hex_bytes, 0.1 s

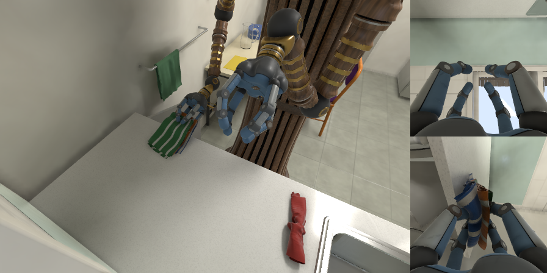R -114 728 749, -55 27 -79, -69 -68 25, 14, tips 0 -15 179, 22 2 179, 3 19 180, -18 -1 180. L 74 342 327, -43 50 -75, 79 61 -5, 48, tips 0 34 179, 34 0 179, 0 -34 179, -33 0 179. Camera 1701, 0 75 67, 100 0 0

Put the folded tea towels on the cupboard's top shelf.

83C8427E17DF817801FFF80080F7F17E78017F58007E77F381A8017F3800800800800800800C19800800800800800800800800800800800800
